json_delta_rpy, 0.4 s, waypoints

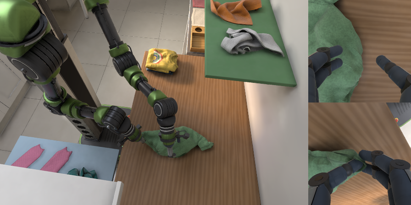R 359 -257 895, 11 28 -95, -80 59 8, 0, tips 0 -4 140, 12 7 145, -12 7 144. L 540 -302 929, 32 -7 -95, -7 -100 5, 54, tips 0 36 145, 12 -35 147, -12 -35 147. Base. Camera 481 -572 1766, -7 51 -86, 99 14 0

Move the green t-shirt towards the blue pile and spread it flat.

{"right": {"position": {"x": 0.0, "y": 0.2, "z": 0.1}, "thumb": {"thumb_x": 0.0, "thumb_y": 12.1, "thumb_z": -6.6}, "index": {"index_x": 0.0, "index_y": -12.9, "index_z": -6.2}, "middle": {"middle_x": 0.0, "middle_y": -12.8, "middle_z": -6.1}}, "left": {"position": {"x": -2.0, "y": -8.4, "z": -2.8}, "rotation": {"roll": -0.1, "pitch": 1.0, "yaw": 2.0}, "thumb": {"thumb_x": 0.0, "thumb_y": -0.5, "thumb_z": 0.0}, "index": {"index_x": 0.0, "index_y": 0.0, "index_z": -0.1}, "middle": {"middle_x": 0.0, "middle_y": 0.0, "middle_z": -0.1}}, "base": {"forward": 0.0, "left": 0.1, "turn_left": 0.0}}
